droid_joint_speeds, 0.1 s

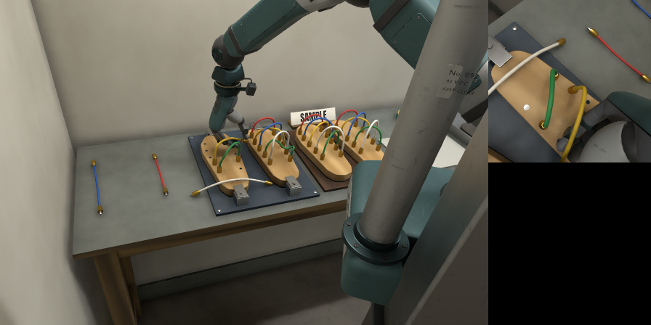R joints -62 52 80 48 -60, 338 473 70, 32 -51 -80, -42 68 -60, 16, tips 15 32 125, 22 63 126, 4 63 125. Torso joints 683. Base. Camera -436 279 612, 77 18 -61, 27 -96 6

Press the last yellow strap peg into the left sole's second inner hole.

[0.00, 0.00, 0.00, 0.00, 0.00, 0.92, 0.005, 0.028, -0.005, 0.000, -0.013, 0.000, 0.000, -0.017, -0.005, 0.000, 0.000, 0.000, 0.00]
